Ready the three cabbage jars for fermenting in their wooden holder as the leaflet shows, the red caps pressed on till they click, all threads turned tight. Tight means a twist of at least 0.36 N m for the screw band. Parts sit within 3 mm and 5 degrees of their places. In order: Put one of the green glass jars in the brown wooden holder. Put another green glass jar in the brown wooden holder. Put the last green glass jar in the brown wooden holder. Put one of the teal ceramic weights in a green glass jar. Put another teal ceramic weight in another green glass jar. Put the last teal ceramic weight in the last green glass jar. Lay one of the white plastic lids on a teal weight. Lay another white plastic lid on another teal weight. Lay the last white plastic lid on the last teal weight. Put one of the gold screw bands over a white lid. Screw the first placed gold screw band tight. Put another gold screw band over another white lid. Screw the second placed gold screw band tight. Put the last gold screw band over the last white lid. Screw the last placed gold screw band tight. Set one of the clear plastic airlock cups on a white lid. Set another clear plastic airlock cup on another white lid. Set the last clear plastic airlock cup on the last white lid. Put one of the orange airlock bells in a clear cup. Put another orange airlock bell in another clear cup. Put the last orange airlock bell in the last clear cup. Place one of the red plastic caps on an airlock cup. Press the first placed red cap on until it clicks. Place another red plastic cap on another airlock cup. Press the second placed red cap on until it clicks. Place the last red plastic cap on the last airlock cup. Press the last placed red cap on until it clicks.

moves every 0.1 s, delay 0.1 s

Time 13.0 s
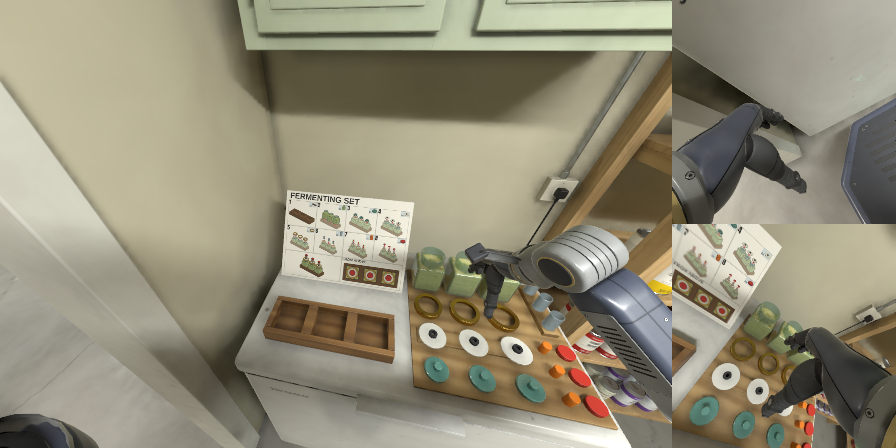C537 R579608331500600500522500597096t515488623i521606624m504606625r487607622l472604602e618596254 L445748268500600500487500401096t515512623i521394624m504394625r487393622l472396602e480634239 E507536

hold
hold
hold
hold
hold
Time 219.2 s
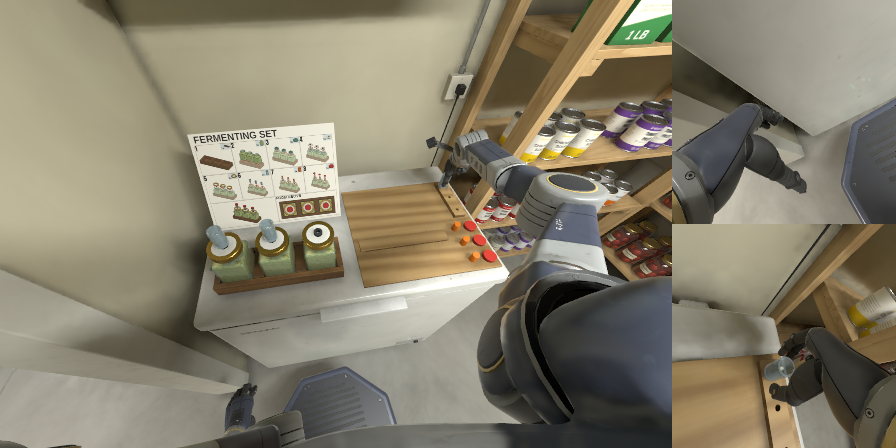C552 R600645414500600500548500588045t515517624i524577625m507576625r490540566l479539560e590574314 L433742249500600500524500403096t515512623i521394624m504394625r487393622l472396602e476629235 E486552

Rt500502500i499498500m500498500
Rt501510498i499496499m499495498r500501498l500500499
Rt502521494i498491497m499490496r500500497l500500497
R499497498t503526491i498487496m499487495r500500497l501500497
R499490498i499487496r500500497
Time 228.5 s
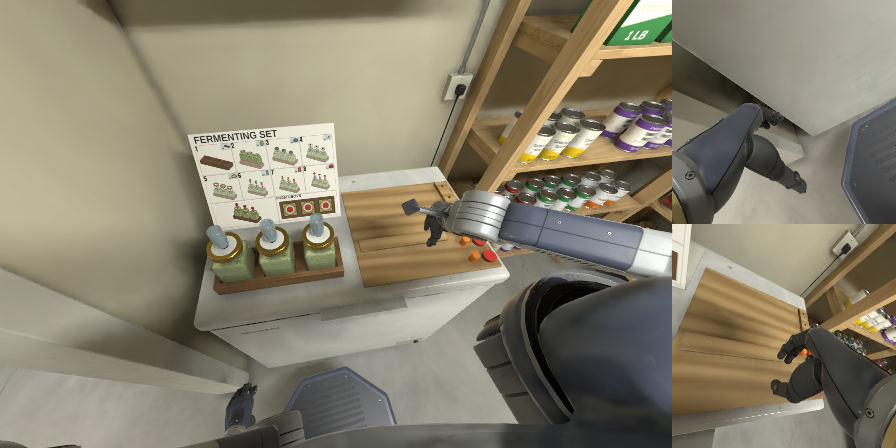C552 R562626337500600500529500596034t515522624i524571625m507571625r490540566l479539560e620557270 L433742249500600500524500403096t515512623i521394624m504394625r487393622l472396602e475629235 E486552

R547520500500509500500e504506467
R547520499500508500500e501507472
R546520499501508499500e501506477
R545519499501508499500e500503483
R538516500500507500500e500498490
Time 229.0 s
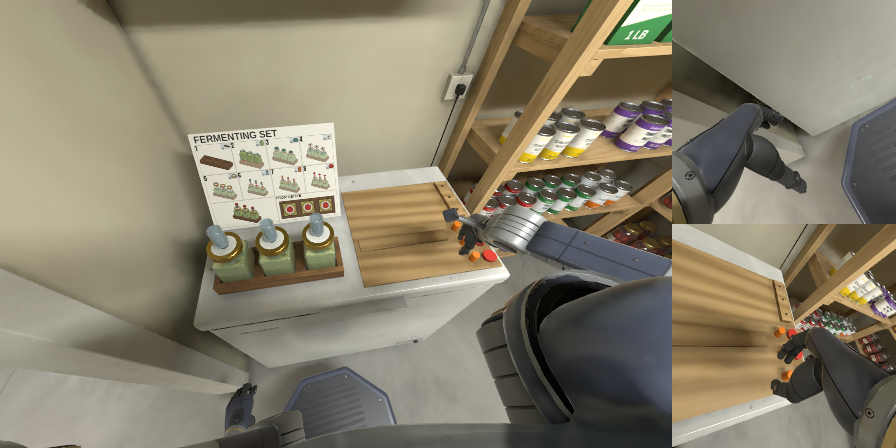C552 R588637337500600500544500590034t515522624i524571625m507571625r490540566l479539560e621560253 L433742249500600500524500403096t515512623i521394624m504394625r487393622l472396602e476629235 E486552

R527511500500505500500e500498495
R515506499500503500500e500501497
R505502499e500502498
Re500501500
R499499499
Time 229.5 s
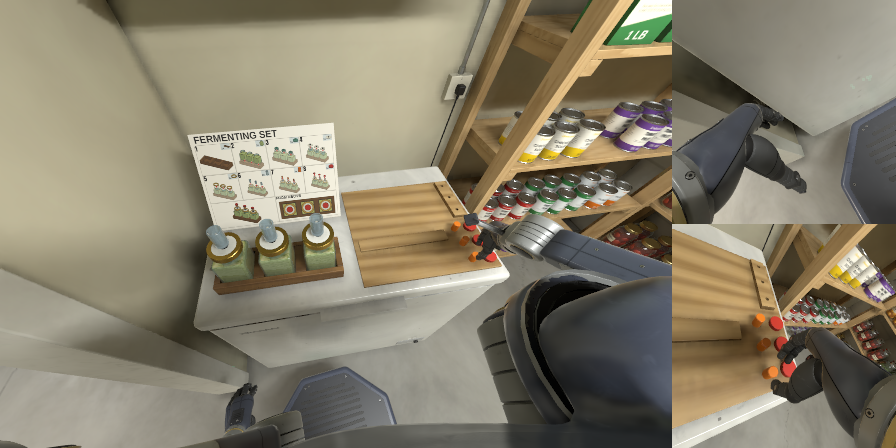C552 R602643337499600500551501586034t515522624i524571625m507571625r490540566l479539560e621560250 L433742249500600500524500403096t515512623i521394624m504394625r487393622l472396602e475629235 E486552

hold
R499503499501501499500
R499509499
R498514499
R499515500
R499511500e499508505
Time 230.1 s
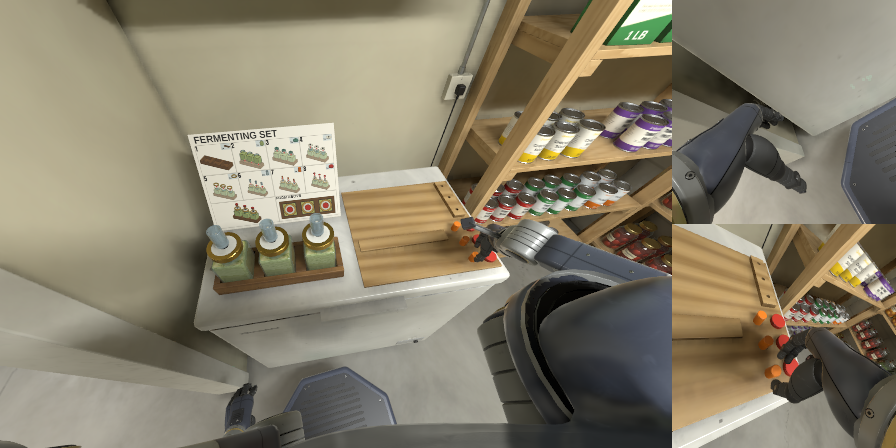C552 R601647337500600500552500586034t515522624i524571625m507571625r490540566l479539560e621565250 L433742249500600500524500403096t515512623i521394624m504394625r487393622l472396602e475629235 E486552

hold
R499500499500501499500
hold
Rt500508500i500493500m500492500
Rt500512500i500489500m500488500
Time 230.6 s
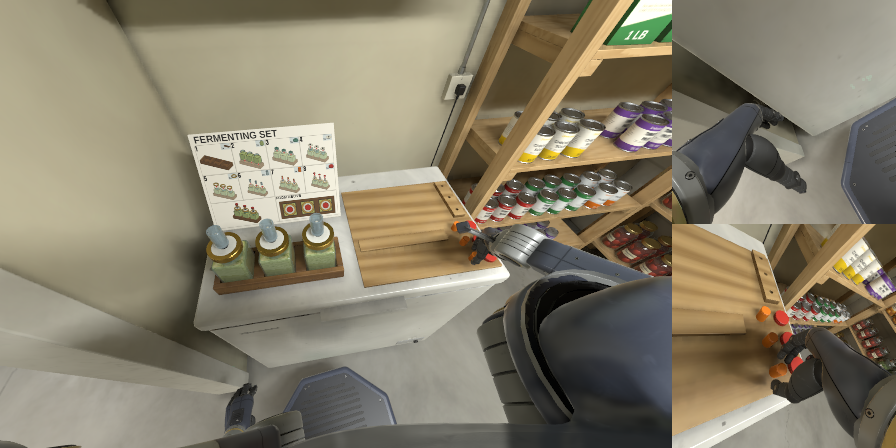C552 R601650337501600500552499585034t515522624i524571625m507571625r490540566l479539560e621567251 L433742249500600500524500403096t515512623i521394624m504394625r487393622l472396602e476629235 E486552

R500499499t500503500i500497500m500498500
Rt501505499i500498500m500498499r500500499l500500499
Rt501509497i499496499m499496498r500500497l500500497
Rt501512497i499494499m499493498l501500497
Rr500500497
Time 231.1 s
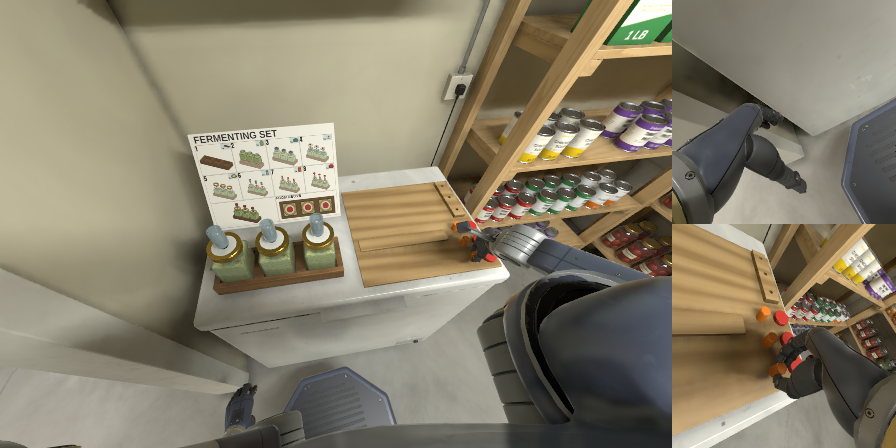C552 R601650337501600500552500585015t515533623i523563625m506562625r490540565l479539559e621567251 L433742249500600500524500403096t515512623i521394624m504394625r487393622l472396602e475629235 E486552

R499499499i500495498m500497499r500500497l501501498
R497494499i500494498l500500498
R494486499500499500500m500496499r500500497l500500498
R483480498500498500500l500500498
R467477497500496500500r500501497l500501498e501489509
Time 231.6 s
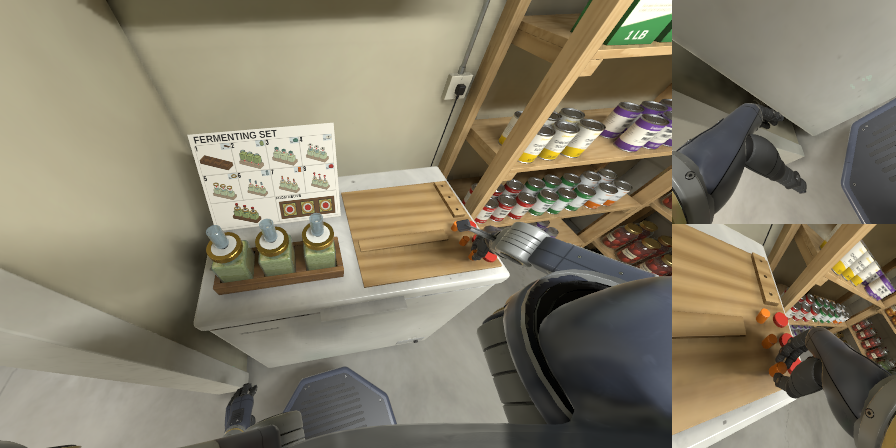C552 R600648337501600500552499585013t515534623i524562625m506561624r490540560l479540555e621565251 L433742249500600500524500403096t515512623i521394624m504394625r487393622l472396602e475629235 E486552

R456476497500494500500e501491515
R452477496500494500500l500501498e500495520
R451477496500494500500r499501498e499498525
R451477496500494500500e498497531
R451477496500494500500e495498537
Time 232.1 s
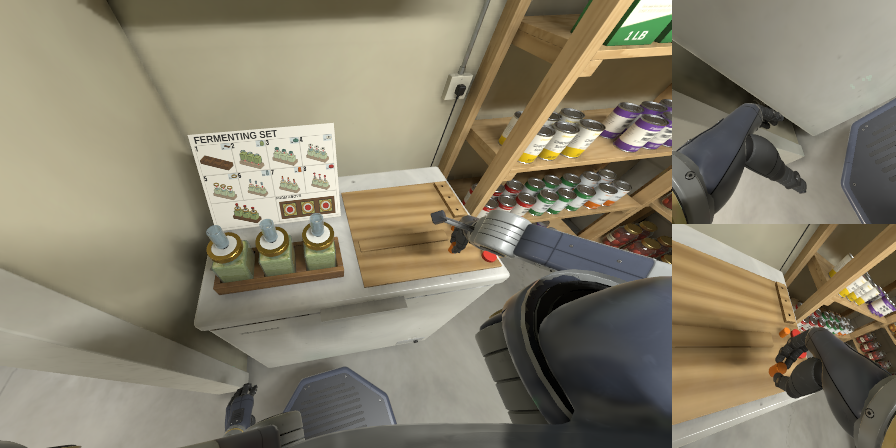C552 R578635336501600501543499590013t515534624i524562625m506561625r490541557l478541552e621562259 L433742249500600500524500403096t515512623i521394624m504394625r487393622l472396602e475629235 E486552

R451477496500494500500r500502499l500501499e492498542
R451478496500494500500e488498547
R451478496499494500500e484497550
R452477496499494500500e478496551 Le499499500
R452477497500494500500e472495551
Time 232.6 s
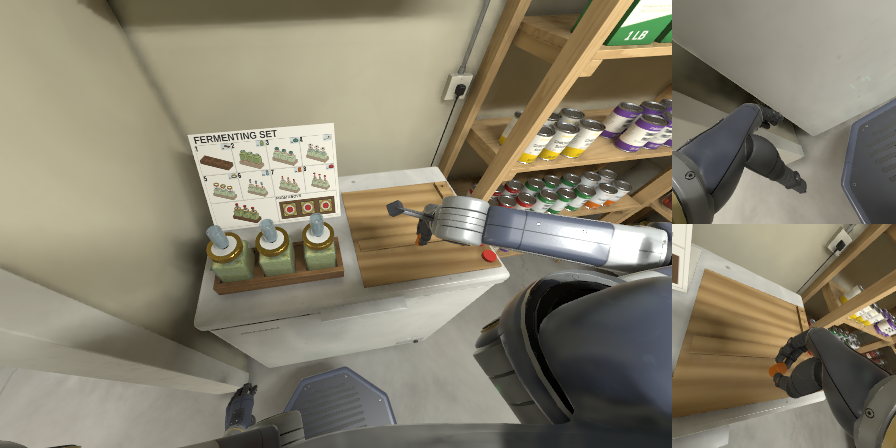C552 R551623334501600500533499594013t515534624i524562625m506561625r490543556l478542551e616561283 L433743249500600500524500403096t515512623i521394624m504394625r487393622l472396602e475629235 E486552

R451477496500494501500e467494550 Le502501500
R451477496500494501500e461492547
R451477496500494500500e458492544
R451477496500494500500e454486539
R451477495500494500500e452474532
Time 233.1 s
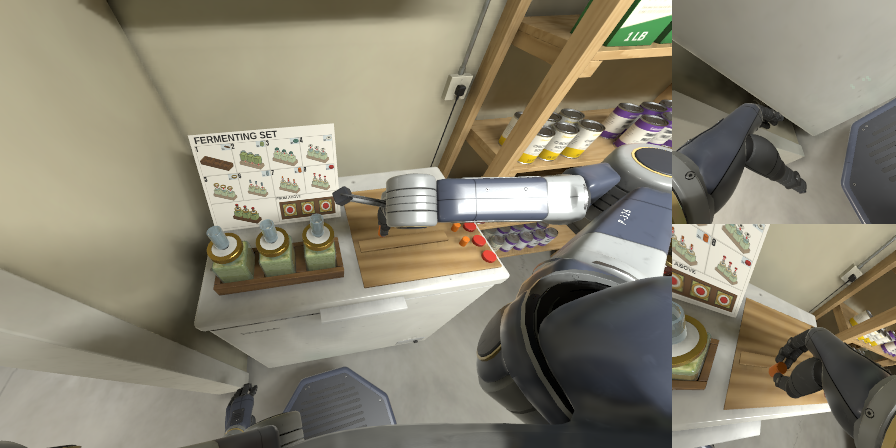C552 R525610333500600501522499598013t515534624i524562625m506561625r490543556l478542551e597556310 L433742249500600500524500403096t515512623i521394624m504394625r487393622l472396602e476629235 E486552

R452476496500494500500e452468524
R451478496500494500500e452466517
R451479496500494501500e454475513
R450483496500494501500e453487512
R449491496500494500500e451496511
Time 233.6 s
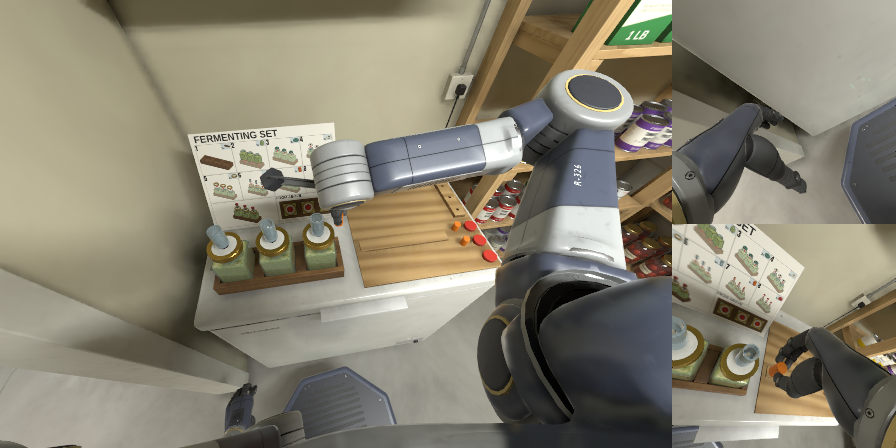C552 R498598331500600501511499599013t515534624i524562625m506561625r490543556l478542551e571541323 L433742249500600500524500403096t515512623i521394624m504394625r487393622l472396602e476629235 E486552

R448497496500494500500e450500508
R447500496500494501500e452503505
R447501495500494501500e453504502
R447500495501494500500e452503498
R448500496501494500500e454504495
